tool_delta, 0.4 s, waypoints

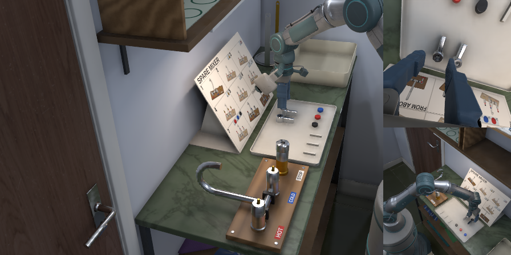R 271 865 1436, 0 100 -1, -36 0 -93, 47. Base. Camera 924, -4 55 84, 100 8 0

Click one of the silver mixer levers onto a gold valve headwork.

R496489504501499506500 B500500500
